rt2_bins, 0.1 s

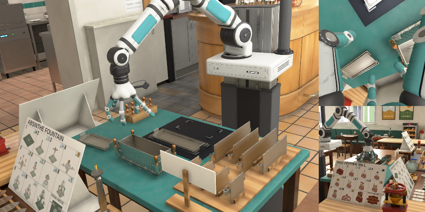R 633 -211 971, -1 0 -100, 100 -2 -1, 105, tips 0 -60 147, 113 -37 129, 36 49 146, -36 49 147, -113 -36 129. Base. Camera 1497 718 1497, -71 -61 -37, -62 78 -9

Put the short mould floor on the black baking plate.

0 139 108 124 128 128 131 86 128 128 128 128 128 128 128 128 128 128 128 128 128 128 128 128 128 128
